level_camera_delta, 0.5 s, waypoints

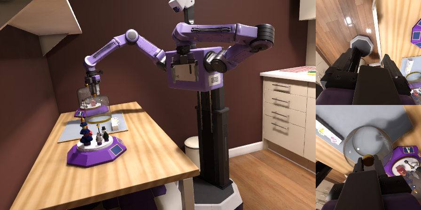R -462 257 1518, 0 100 0, -94 0 35, 33. L 115 156 1055, 0 100 0, -99 0 12, 94. Base. Camera 459, -3 24 97, 99 10 0

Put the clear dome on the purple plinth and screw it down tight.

R513438499500500500467 L500500500 B500500500
